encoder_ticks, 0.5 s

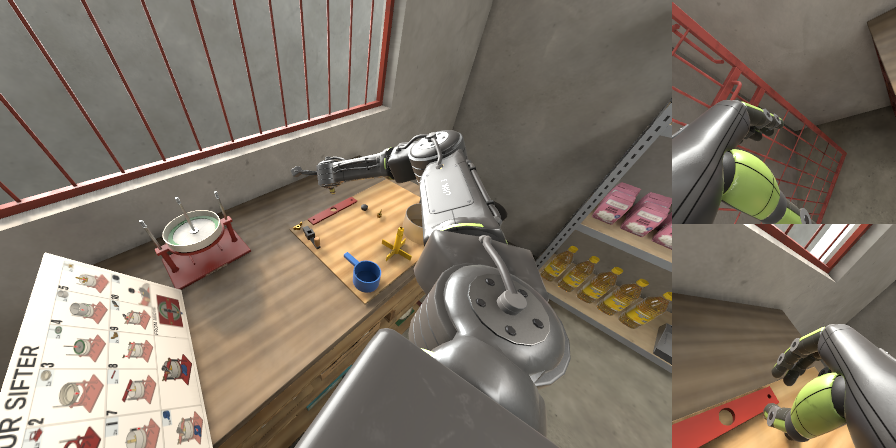R joints 95 65 -123 73 35 -55 102, 553 -637 149, 18 -29 -94, 47 -82 34, 26, tips 15 26 125, 24 67 126, 6 67 125, -10 41 66, -21 39 59. L joints 83 77 -38 125 83 -106 51, 376 342 416, 1 0 -100, -98 -17 -1, 96, tips 15 12 123, 21 -106 124, 4 -106 125, -13 -107 122, -28 -104 102. Torso joints 464. Base. Head -51 42. Camera 76 -69 640, 47 -57 -67, -77 -64 0
3129,2789,651,2873,2442,1423,3206,26,15,26,125,24,67,126,6,67,125,-10,41,66,-21,39,59,2995,2924,1611,3472,2990,844,2624,96,15,12,123,21,-106,124,4,-106,125,-13,-107,122,-28,-104,102,464,0,0,2048,1473,2526

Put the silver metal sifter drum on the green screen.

3127,2787,651,2869,2444,1427,3205,26,15,26,125,24,68,126,6,67,125,-10,41,66,-21,39,59,2996,2920,1609,3470,2987,841,2625,96,15,12,123,21,-106,124,4,-106,125,-13,-107,122,-28,-104,102,464,7,61,1880,1473,2526
